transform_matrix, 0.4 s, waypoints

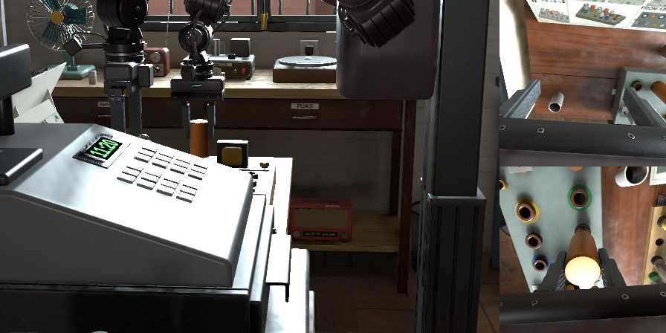R 433 -17 179, -1 0 -100, 100 0 -1, 40. L 508 349 264, 0 0 -100, -2 -100 0, 110. Base. Camera 205 1701 561, 7 -96 -26, -100 -7 0
right matrix: 0.005 1.000 -0.012 0.433 1.000 -0.005 0.004 -0.017 0.003 -0.012 -1.000 0.179; gripper: 0.040
left matrix: 1.000 -0.018 -0.001 0.508 -0.018 -1.000 0.001 0.349 -0.001 -0.001 -1.000 0.264; gripper: 0.110
base: 0.000 0.000 0.000

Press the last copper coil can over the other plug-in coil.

right matrix: 0.005 1.000 -0.010 0.433 1.000 -0.005 0.004 -0.017 0.004 -0.010 -1.000 0.139; gripper: 0.026
left matrix: 1.000 -0.018 -0.001 0.508 -0.018 -1.000 0.001 0.350 -0.001 -0.001 -1.000 0.264
